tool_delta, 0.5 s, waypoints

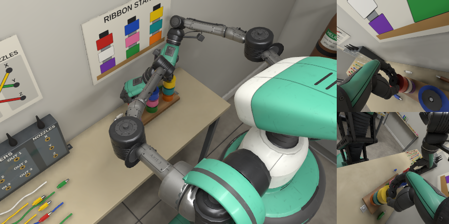R 68 918 891, 0 100 0, -34 0 -94, 25, tips 15 27 123, 24 67 125, 6 68 124, -10 40 63, -21 39 57. L -73 917 750, 0 100 0, 100 0 6, 26, tips 15 -27 124, 24 -67 126, 6 -68 125, -10 -40 64, -21 -39 58. Base. Camera 1081, 5 80 60, 100 -7 0

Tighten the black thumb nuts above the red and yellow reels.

R501501501500500562486t501512497i499492498m500493498r500501495l500500497 L500500500501500562485t500488497i499508498m499508497r500500494l501499496 B500499500
